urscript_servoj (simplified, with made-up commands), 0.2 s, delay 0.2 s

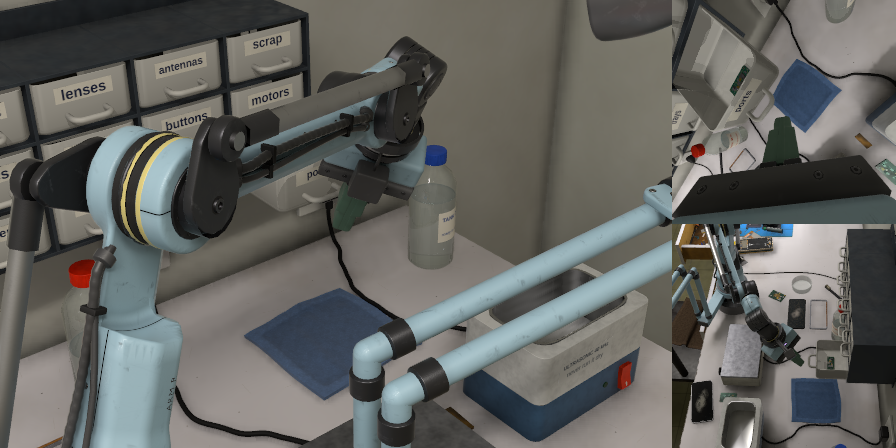R joints 52 23 99 26 80 153, 373 -323 210, 45 13 -88, -38 -87 -32, 0. Camera -436 3 693, 81 -32 -49, -37 -93 -2
servoj([0.9023, 0.4100, 1.7316, 0.4581, 1.3918, 2.6666])
rq_move(255)

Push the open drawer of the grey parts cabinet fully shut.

servoj([0.8256, 0.4740, 1.7001, 0.4442, 1.3575, 2.7371])
